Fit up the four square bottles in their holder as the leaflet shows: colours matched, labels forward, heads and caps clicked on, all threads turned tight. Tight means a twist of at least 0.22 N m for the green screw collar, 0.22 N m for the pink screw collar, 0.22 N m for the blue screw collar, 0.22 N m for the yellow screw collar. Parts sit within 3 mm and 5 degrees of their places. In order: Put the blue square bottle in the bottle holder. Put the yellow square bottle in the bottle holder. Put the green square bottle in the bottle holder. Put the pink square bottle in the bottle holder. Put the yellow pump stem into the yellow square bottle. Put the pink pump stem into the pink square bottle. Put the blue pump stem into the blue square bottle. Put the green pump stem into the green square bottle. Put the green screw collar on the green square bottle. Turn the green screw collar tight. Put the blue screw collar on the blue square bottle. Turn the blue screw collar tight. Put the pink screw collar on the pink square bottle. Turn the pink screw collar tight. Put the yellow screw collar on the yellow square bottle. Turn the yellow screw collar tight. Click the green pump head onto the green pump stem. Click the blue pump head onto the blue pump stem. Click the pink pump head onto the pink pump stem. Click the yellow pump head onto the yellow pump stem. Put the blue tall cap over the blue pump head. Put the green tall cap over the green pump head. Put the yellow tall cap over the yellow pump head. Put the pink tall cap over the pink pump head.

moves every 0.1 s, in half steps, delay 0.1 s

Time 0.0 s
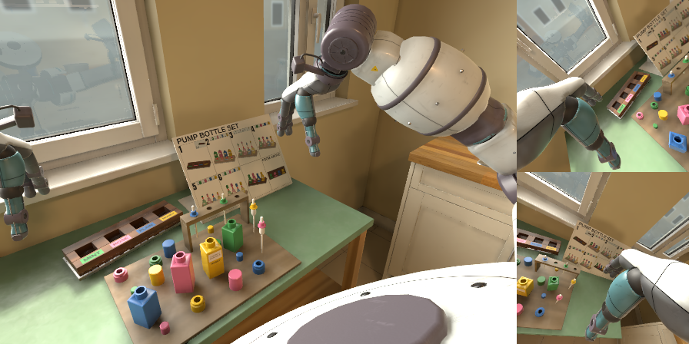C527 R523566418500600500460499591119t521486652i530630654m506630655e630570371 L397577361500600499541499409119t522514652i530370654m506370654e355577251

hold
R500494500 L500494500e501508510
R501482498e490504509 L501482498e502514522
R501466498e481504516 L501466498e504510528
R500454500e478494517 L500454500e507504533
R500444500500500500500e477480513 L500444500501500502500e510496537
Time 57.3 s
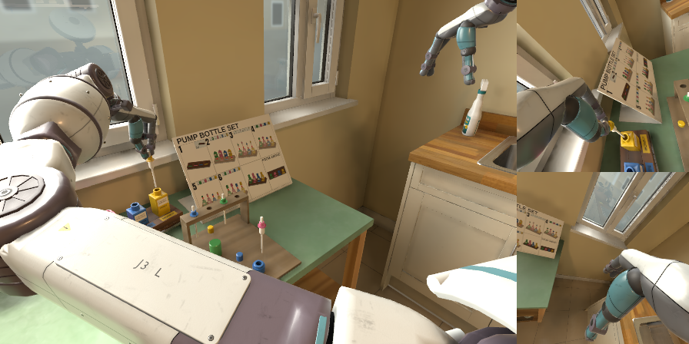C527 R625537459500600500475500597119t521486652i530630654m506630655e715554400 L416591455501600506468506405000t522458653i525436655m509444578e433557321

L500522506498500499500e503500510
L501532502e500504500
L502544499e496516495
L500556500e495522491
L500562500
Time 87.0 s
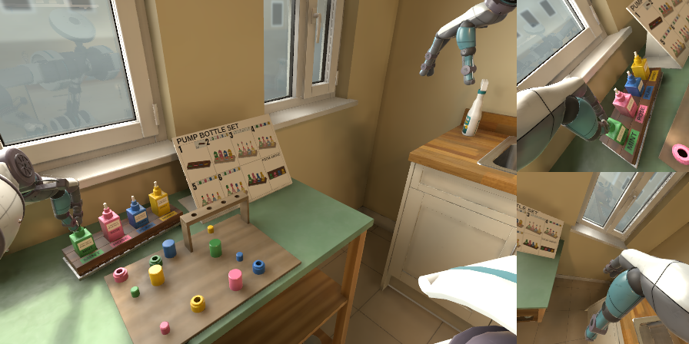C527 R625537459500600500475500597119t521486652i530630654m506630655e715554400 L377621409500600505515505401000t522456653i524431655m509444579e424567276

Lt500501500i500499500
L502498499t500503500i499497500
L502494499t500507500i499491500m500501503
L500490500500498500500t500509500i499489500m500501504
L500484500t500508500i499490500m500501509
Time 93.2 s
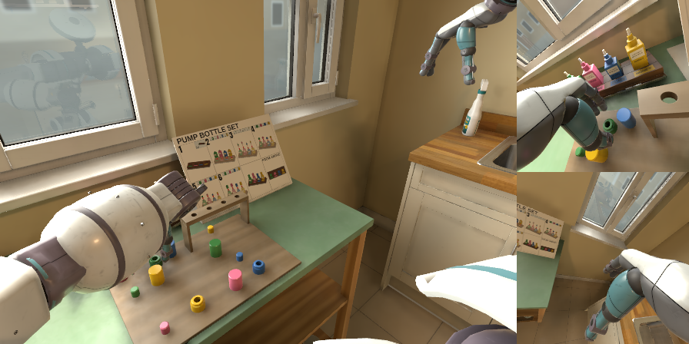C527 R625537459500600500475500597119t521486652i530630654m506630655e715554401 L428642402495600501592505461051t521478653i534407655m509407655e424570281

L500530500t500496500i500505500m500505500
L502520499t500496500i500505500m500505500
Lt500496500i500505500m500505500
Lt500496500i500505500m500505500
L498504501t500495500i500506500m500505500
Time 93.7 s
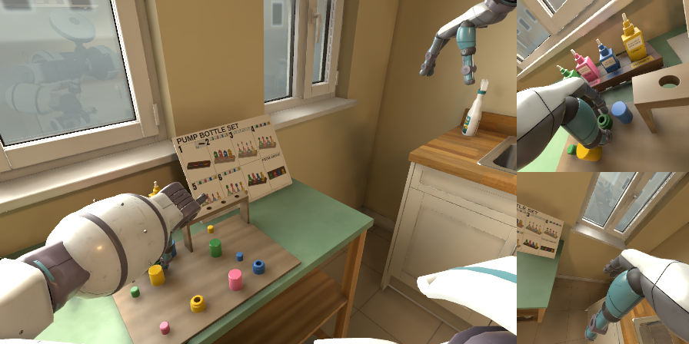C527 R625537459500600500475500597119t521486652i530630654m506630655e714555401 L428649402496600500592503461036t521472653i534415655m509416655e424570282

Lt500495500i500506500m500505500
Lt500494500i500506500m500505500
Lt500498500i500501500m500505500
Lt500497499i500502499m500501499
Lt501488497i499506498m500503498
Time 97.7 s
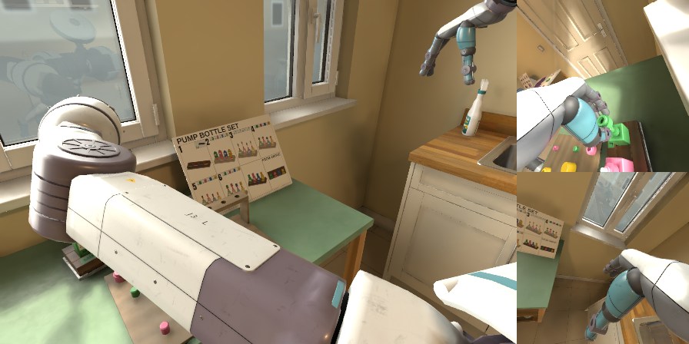C527 R625537459500600500475500597119t521486652i530630654m506630655e714555401 L377613409499600494535506593024t521467653i534423655m509423654e442553338

L506512498496500499500
L504522501
L500532500
L499528502
L500524500
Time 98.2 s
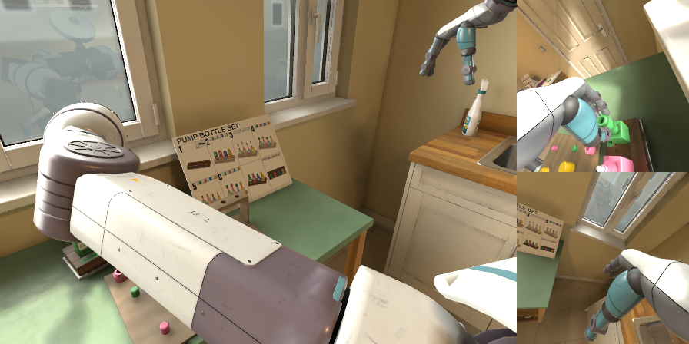C527 R625537459500600500475500597119t521486652i530630654m506630655e715554400 L378618409499600492535508593024t521467653i534423655m509423654e443554339

L500518500
L500514500
L500514500
L500516500t505476494m500511495
L500516500
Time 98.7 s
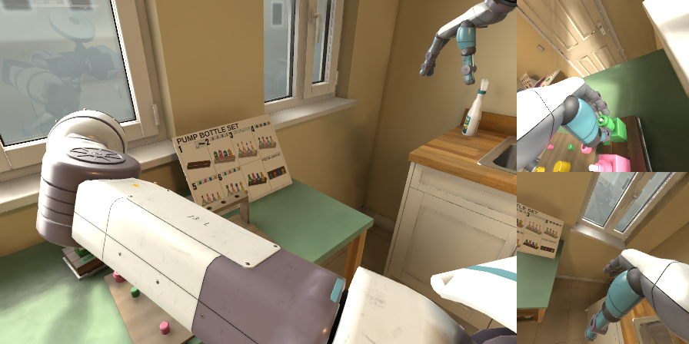C527 R625537459500600500475500597119t521486652i530630654m506630655e715554400 L378622409499600492535508593024t521467653i534423655m509423654e442556339

L500514500
L500508500
hold
hold
hold
L500504500500514500500
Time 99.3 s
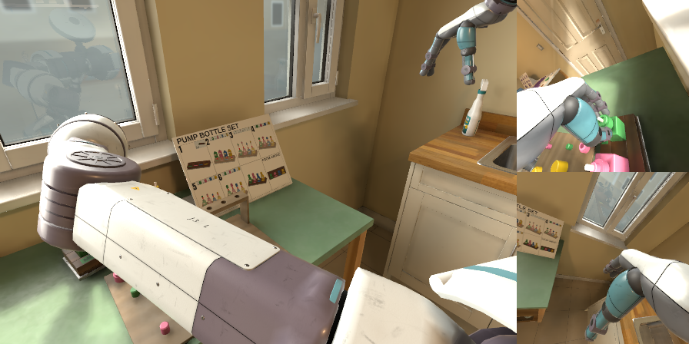C527 R625537459500600500475500597119t521486652i530630654m506630655e715554400 L378625409499600492535507593024t523467653i534423655m509423654e442558339

L500504500500534500500t502476493
L501504498500560500500e463472425
L499504498500582500500
L499506496501598498500e449478377
L499506496501604498500
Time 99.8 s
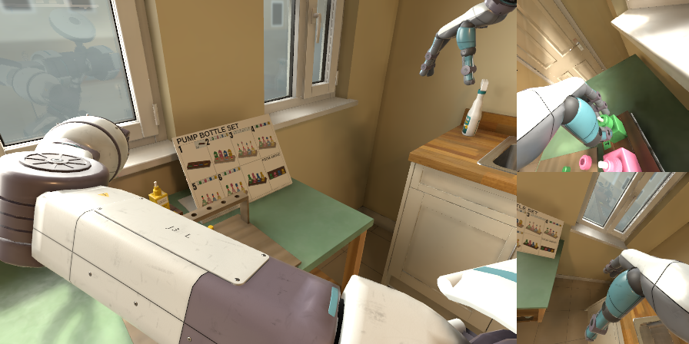C527 R625537459500600500475500597119t521486652i530630654m506630655e715554400 L378625408496600493568508573024t523467653i534423655m509424654e436553325

L501506498501608498500
L499506498502610499500
L499506498502610499500
L499506498504608499500
L498506499503600497500
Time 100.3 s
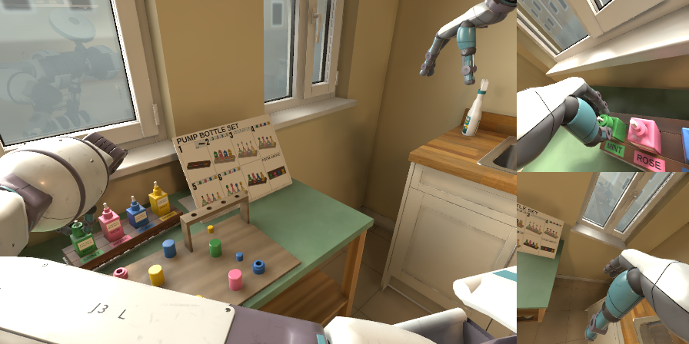C527 R625537459500600500475500597119t521486652i530630654m506630655e715554400 L378625408493600497599506486024t523467653i534422655m509424654e426556292

L498506499503592497500
L498508501503582497500
L498508499503574497500t500476493m499510496e501512465
L498506499502568499500e499504482
L498506501502564499500
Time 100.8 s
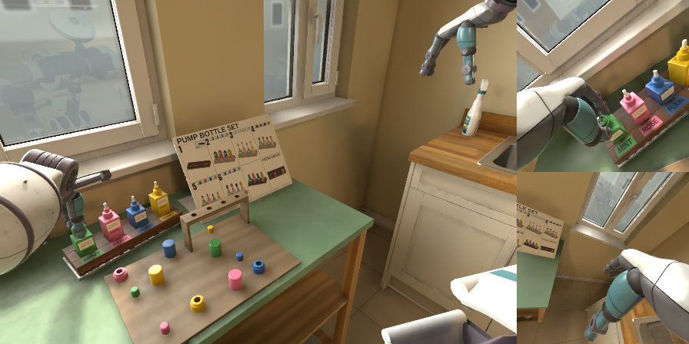C527 R625537459500600500475500597119t521486652i530630654m506630655e715554400 L378625409495600502559504420024t522467653i534423655m509423654e424562275

L498506501501562498500
L496506499501562498500
L496506499501562498500
L498506501499564498500
L499506502499568498500e502502566
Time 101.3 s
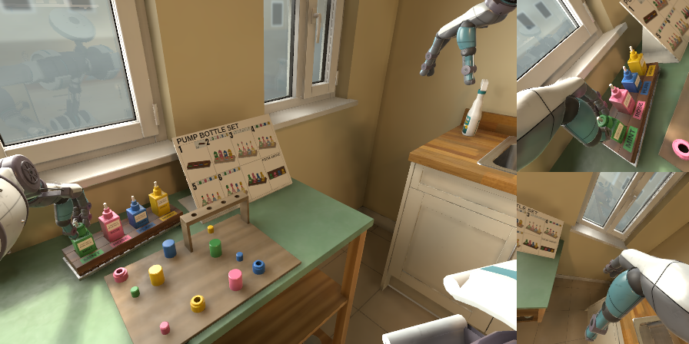C527 R625537459500600500475500597119t521486652i530630654m506630655e715554400 L378626409498600505507505400024t521467653i534423655m509423654e424563278

L499506502499574498500
L499506502499578498500
L499506502499576498500e518506626
L499506502498572499500
L501506502498556499500
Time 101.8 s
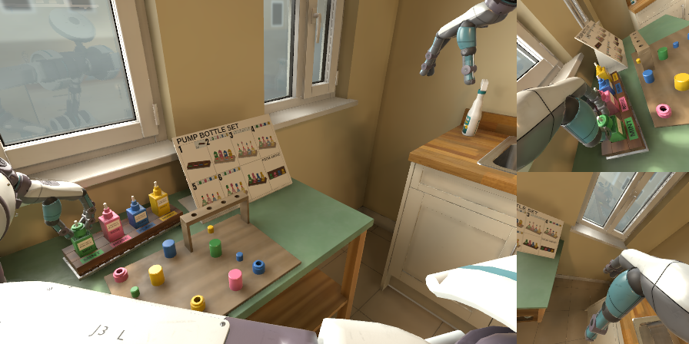C527 R625537459500600500475500597119t521486652i530630654m506630655e715553400 L378625409502600506445506417024t521467653i534423655m509423654e426564299

L503506503498538499500
L501506502498520501500
hold
hold
hold
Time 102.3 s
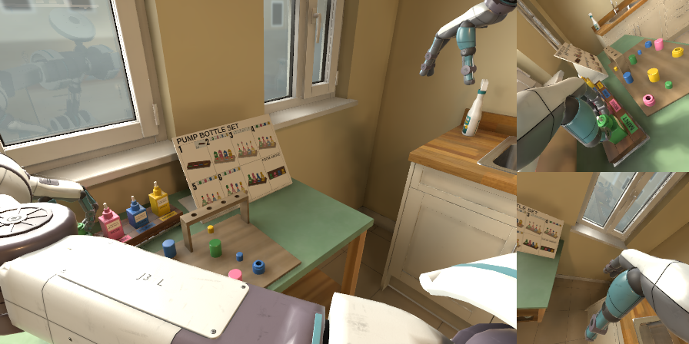C527 R625537459500600500475500597119t521486652i530630654m506630655e715553400 L378625409504600505423506437024t521467653i534423655m509423654e431566317

L501504502t502481495i498511496m500508497
L501504502498498501500t501493499i499504499m500503499
L500502500t500500499i500499500m500499500
L500502500500496500500t500500499
L500502500502496499500t500500499i500499500m500499500
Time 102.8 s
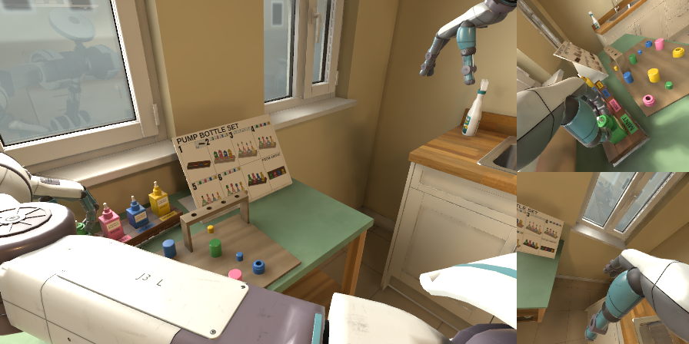C527 R625537459500600500475500597119t521486652i530630654m506630655e715553400 L378625409504600504423505436026t521469653i535422655m509423654e431566317

L500500500502492499500t500500501i500499500m500499500
L499500498500484500500t500502501i500497500m500497500
L499500498498472501500t500505500i500492500m500492500
L499500498498452501500t500507500i499489500m500490500e477482409
L499498498500434500500t500504500i499492500
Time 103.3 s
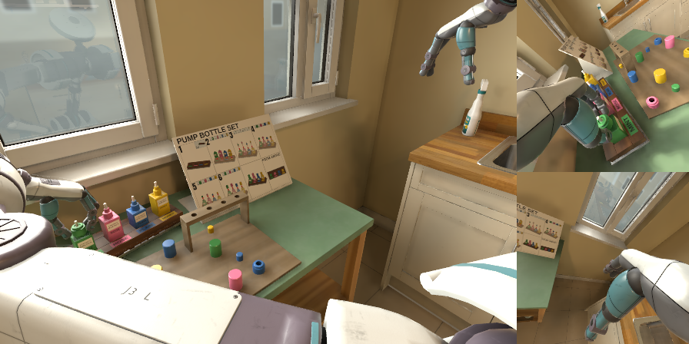C527 R625537459500600500475500597119t521486652i530630654m506630655e715553400 L378626409503600504432505427034t521472654i535418655m509418654e428565309

L501498496499424498500t501500500i499497500
L501496496502424499500
L501498498502426499500t500498500
L502500499502430501500
L502500501502434501500e500494448
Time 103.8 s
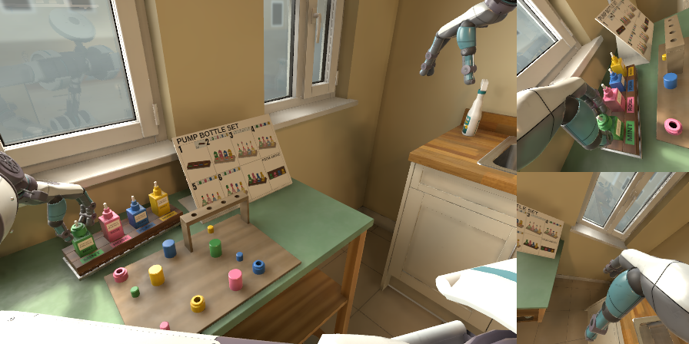C527 R625537459500600500475500597119t521486652i530630654m506630655e715554400 L378626408501600502488502401044t522475653i533410655m509411654e424563283

L502498501502436501500
L502498501502436501500
L502502499501438502500
L501500502501436502500
L499498502501432502500
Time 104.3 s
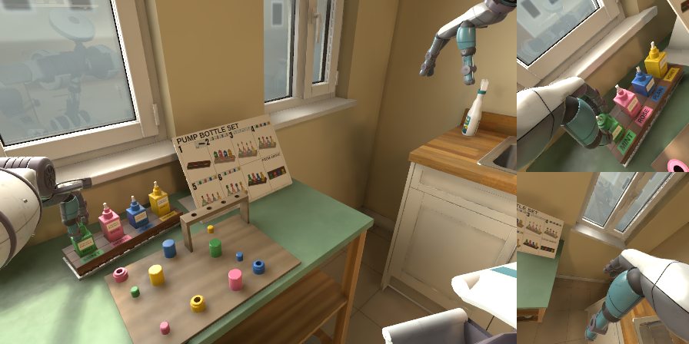C527 R625537459500600500475500597119t521486652i530630654m506630655e715553400 L378626408498600502545503411043t521474654i533410655m509411654e424562275

L499498502501428502500
L501500502499420502500e504480545
L501500502499412502500
L501498504497404503500
L499498504496396501500e517472612
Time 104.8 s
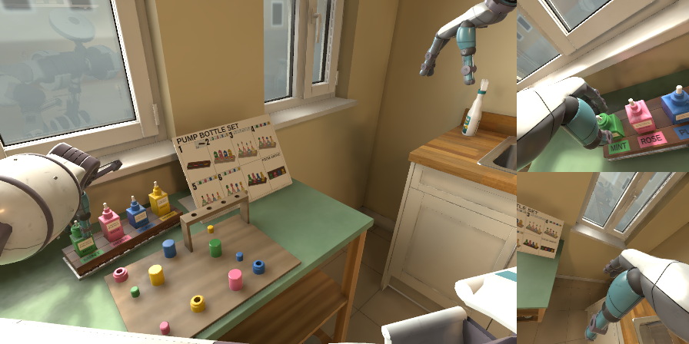C527 R625537459500600500475500597119t521486652i530630654m506630655e715554400 L378626408497600501591503459043t521474654i533410655m509411654e425559283

L499500504496392501500
L499498502497390503500e534474636
L501500502494390502500
L501496502494392502500
L501500502496398501500
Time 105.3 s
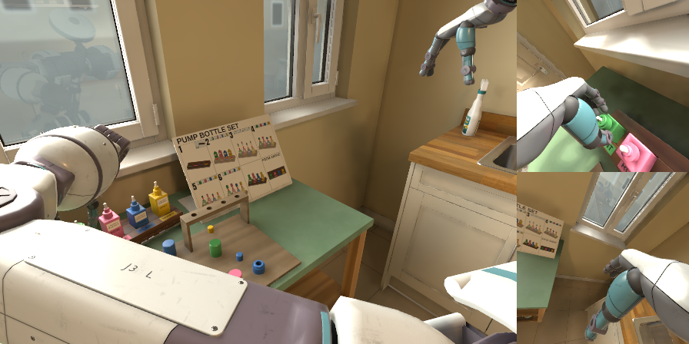C527 R625537459500600500475500597119t521486652i530630654m506630655e715554400 L378625409497600498586504550043t521474654i533410655m509411654e431554312

L501500502496406501500e557520621
L501500502496426499500
L502498501496448499500
L502500499496470501500
L502500499498486501500
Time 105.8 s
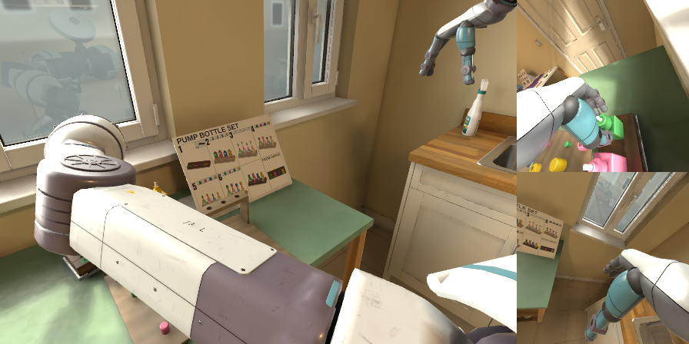C527 R625537459500600500475500597119t521486652i530630654m506630655e715554400 L378625409500600495530505595043t521474654i533410655m509411654e442559339

hold
L499500498
hold
hold
hold
L498498501
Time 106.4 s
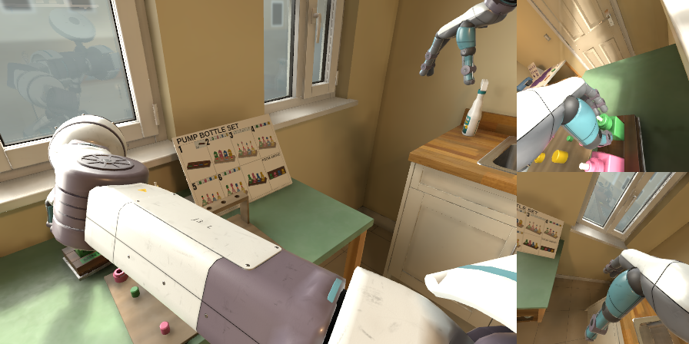C527 R625537459500600500475500597119t521486652i530630654m506630655e715554400 L378625409500600494524505597043t521474654i533410655m509411654e444560342

hold
hold
Lt500499500i500501500
L500500500500502500500t500495500i500505500m500503501
L500500500500504500500t500494500i500506500m500504501
Lt500494500i500506500m500505500
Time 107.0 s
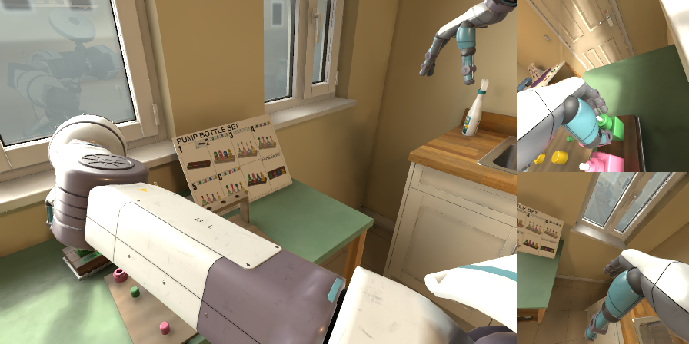C527 R625537459500600500475500597119t521486652i530630654m506630655e715554400 L378625409500600494525506597038t521471654i533413655m509412655e444560342

Lt500495500i500506500m500506500
Lt500495500i500506500m500506500
Lt500500499i500503500m500506500
Lt500498499m500501499
L500500500500502500500t501489497i499506498m500504498
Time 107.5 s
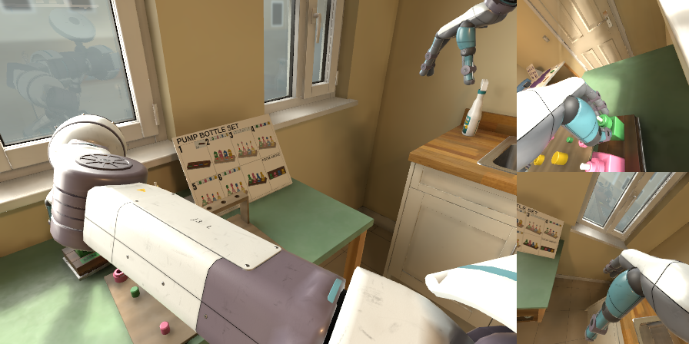C527 R625537459500600500475500597119t521486652i530630654m506630655e715554400 L378625409500600494526506596028t521468654i534420655m509420655e444560342

L500500500500512500500t502480495i499509497m500507497
L500500500500526500500i499509497
L501500498500548500500m500508497
Re498500501 L501500498500570500500e455470413
L501500496500586500500t501481495i498510497m499509497
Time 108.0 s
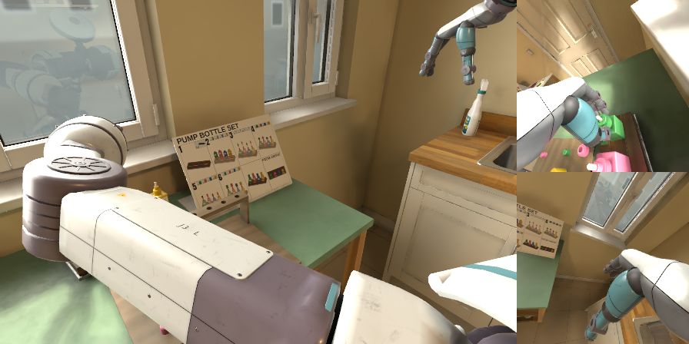C527 R625537460500600500475500597119t521486652i530630654m506630655e715554400 L378625409498600494550506587025t522465653i534421655m509420654e440558335

L501500498502596499500t502478494i498511497m499510496
L501502496501602498500t502476493i498512497m499511496e455488376
L499500496501604498500
L501500496502606499500
L499502496502604499500
